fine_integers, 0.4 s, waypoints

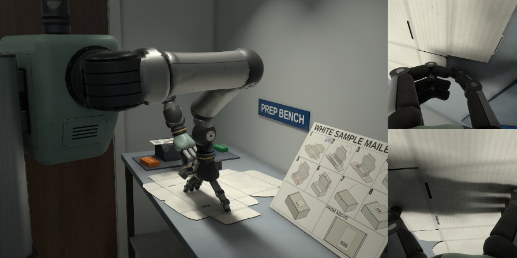R 516 6 878, 9 1 -100, 10 99 2, 126, tips 0 -103 124, 23 103 128, 0 102 129, -23 101 129. L 650 265 896, 15 -32 -93, 10 94 -31, 0, tips 0 -1 145, 23 -11 109, 0 -11 108, -23 -11 109. Base. Camera -304 -949 1391, 61 77 -21, 78 -62 0
51623,642,87769,1572,30474,199,12610,0,-10293,12424,2303,10324,12769,0,10194,12874,-2303,10138,12917,65029,26535,89603,1191,29376,-4833,0,0,-138,14478,2303,-1125,10858,0,-1149,10806,-2303,-1125,10858,0,0,0

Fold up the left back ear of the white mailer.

51420,116,86200,1458,30485,-332,12610,0,-9796,12822,2303,9026,13568,0,10002,12995,-2303,10204,12850,65029,25574,89303,1055,29409,-4761,0,0,317,14680,2303,-1100,10867,0,-1135,10789,-2303,-1100,10867,2,15,9
